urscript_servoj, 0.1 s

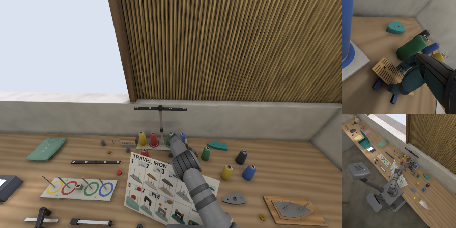R joints -30 72 -23 59 -15 63 116, 572 55 808, 0 0 -100, 5 -100 0, 41, tips 13 12 104, 17 66 105, 3 66 105. Torso joints 584. Base. Camera 28 163 1575, 80 3 -59, 4 -100 0
servoj([-0.5292, 1.2610, -0.4052, 1.0381, -0.2555, 1.0909, 2.0233])
rq_move(125)
set_thumb([0.013, 0.012, 0.104])
set_index([0.017, 0.066, 0.105])
set_middle([0.003, 0.066, 0.105])
set_torso([0.584])
set_base([0.000, 0.000, 0.0000])

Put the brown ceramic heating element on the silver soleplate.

servoj([-0.5507, 1.1086, -0.4243, 1.1167, -0.2659, 1.1508, 1.9705])
rq_move(171)
set_thumb([0.015, 0.040, 0.097])
set_index([0.017, 0.048, 0.101])
set_middle([0.003, 0.057, 0.102])
set_base([0.000, 0.000, -0.0003])
